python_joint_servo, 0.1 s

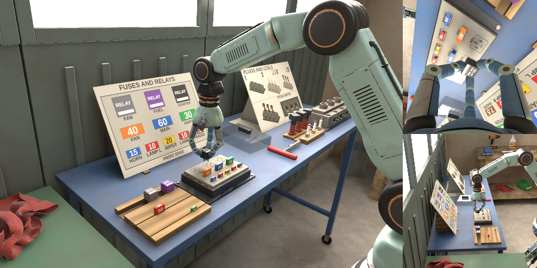R joints 13 20 89 3 62 1, 488 -115 100, -1 1 -100, 96 -26 -1, 26, tips 0 -19 145, 20 11 145, -19 11 145. Torso joints 186. Base. Camera 107 652 507, 43 -82 -38, -88 -48 4
arm.servo_j([0.235, 0.344, 1.551, 0.053, 1.077, 0.010])
arm.gripper.move(0.026)
arm.move_thumb(0.000, -0.019, 0.145)
arm.move_index(0.020, 0.011, 0.145)
arm.move_middle(-0.019, 0.011, 0.145)
torso.move(0.186)
base.move(0.000, 0.000, 0.000)

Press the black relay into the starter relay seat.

arm.servo_j([0.314, 0.344, 1.558, 0.061, 1.075, -0.072])
arm.gripper.move(0.011)
arm.move_thumb(0.000, -0.007, 0.140)
arm.move_index(0.001, 0.003, 0.136)
arm.move_middle(-0.001, 0.002, 0.137)
